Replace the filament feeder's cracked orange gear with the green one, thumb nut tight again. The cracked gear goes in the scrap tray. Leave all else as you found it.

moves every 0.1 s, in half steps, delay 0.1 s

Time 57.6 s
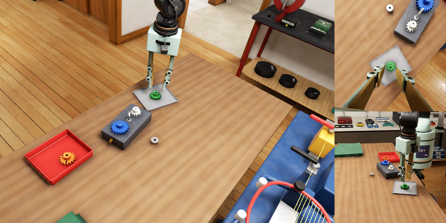C543 R512663469499600499401499514044e438493437

hold
hold
hold
hold
R500514500500476500493
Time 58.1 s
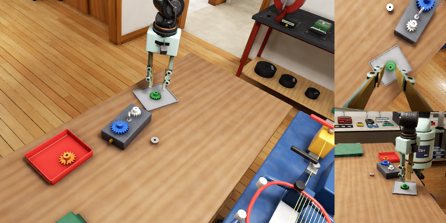C543 R512663469500600500401500514044e438492436

R498528498500454500500
R498538498500456500500
R498536500500472500500
R498530500500486498500
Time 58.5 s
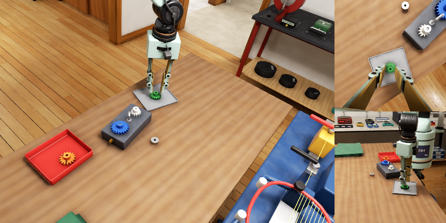C543 R512669468500600500401500488037e440495437

R498520500500496498463
R500508500
R502504500500500500500
R500502500
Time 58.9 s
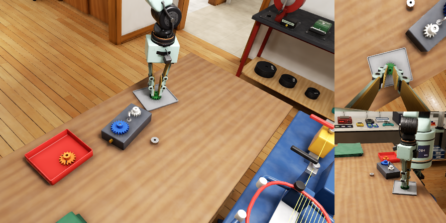C543 R512673468500600500401500484020e442497438

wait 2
R500484500
R500464500
R498438498500504500500
R497422494500510502500
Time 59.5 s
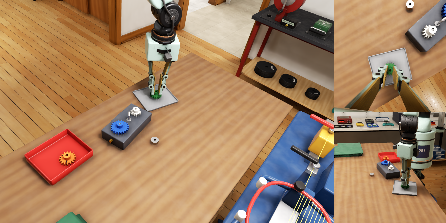C543 R512669468500600500401500484019e440495438

R490412481500512502500
R483414466500512502500
R473434443500512502500
R463456424500514502500
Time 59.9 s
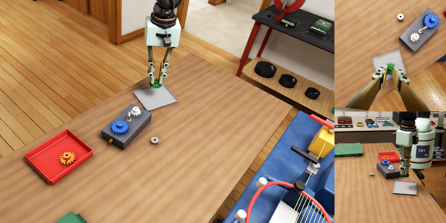C543 R510652465501600500400501492019e432484432

R456480413500514502500
R455494409498512502500
R455502409496512504500
R455502409496514504500
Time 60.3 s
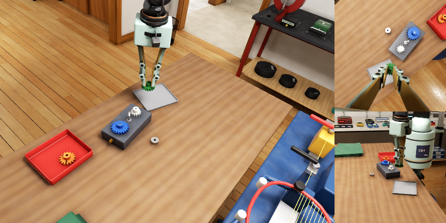C543 R501646447502600502400502502019e424474421

R455500409498514504500
R454502411498512504500
R461504422498508502500
R468508439496506502500
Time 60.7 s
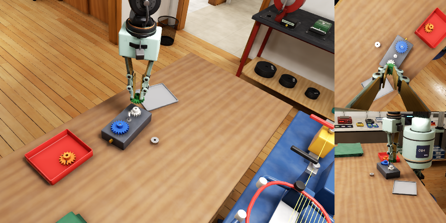C543 R491646428501600502401501511019e420468410

R482516462
R492520483
R498516496
hold
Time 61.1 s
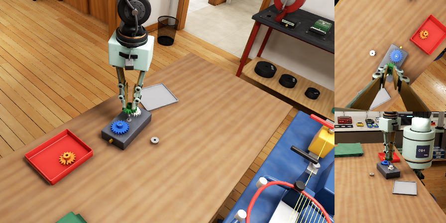C543 R487649419500600501401500514019e420467405

hold
hold
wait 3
R500504500
R500508500
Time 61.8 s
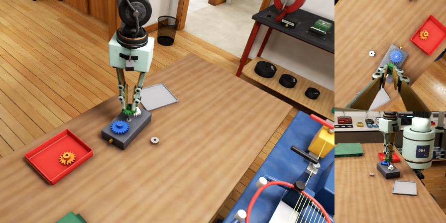C543 R487649418500600500401500514019e420468406

R500512500500498500500
R500510500
R500510500
R500508500
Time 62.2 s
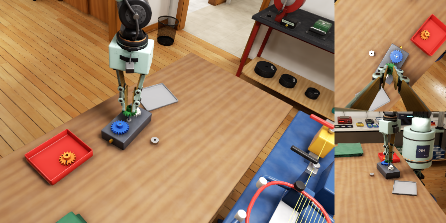C543 R487651418500600500401500513019e422469406

hold
hold
R500500500
hold
R500502500
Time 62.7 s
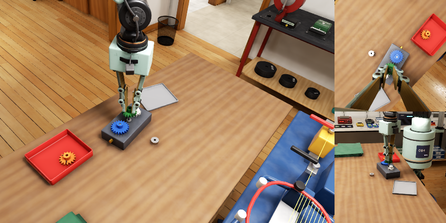C543 R487652418500600500401500513019e422470406

R500512500
R500524500
R500530500
R500526500
